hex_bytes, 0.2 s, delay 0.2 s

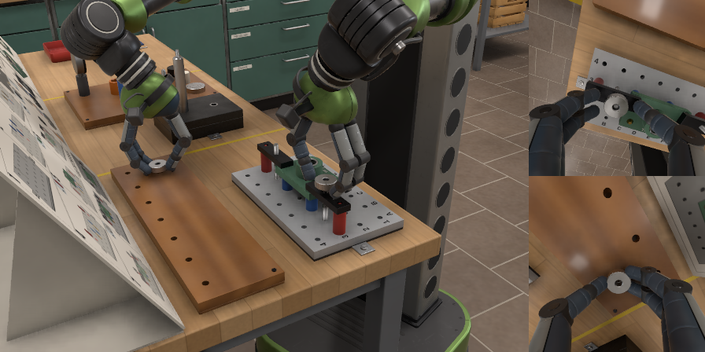R -188 431 841, 0 100 0, -100 0 3, 21, tips 0 -19 145, 12 19 147, -12 19 147. L 70 382 686, 2 100 -2, -67 2 74, 42, tips 0 30 145, 12 -29 147, -12 -29 146. Base. Camera 468, -2 48 88, 100 3 0

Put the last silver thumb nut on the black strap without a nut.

8217337647A08DF7ACF3C8008008008008008008008008007FE7FF7FE8027DA422AB6800800800800800800800800800800800800
